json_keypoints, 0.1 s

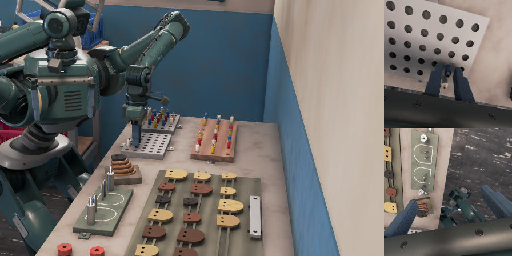R 397 -398 247, 0 0 -100, -71 -71 0, 110. L 335 -7 42, -1 0 -100, 38 -92 -1, 21. Base. Camera 1211 -1290 640, -44 83 -33, 88 48 4
{"right": {"points": [397.1, -398.0, 367.1, 442.9, -352.1, 247.0, 351.2, -444.3, 247.2]}, "left": {"points": [336.5, -6.9, 162.2, 343.0, -25.5, 42.1, 327.4, 12.0, 42.3]}, "base": [0.0, 0.0, 0.000]}

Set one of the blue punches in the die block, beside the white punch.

{"right": {"points": [397.1, -398.0, 367.0, 443.0, -352.1, 247.0, 351.3, -444.3, 247.1]}, "left": {"points": [336.5, -7.0, 162.5, 343.7, -27.1, 42.4, 326.8, 13.5, 42.6]}, "base": [-0.2, 0.1, 0.000]}
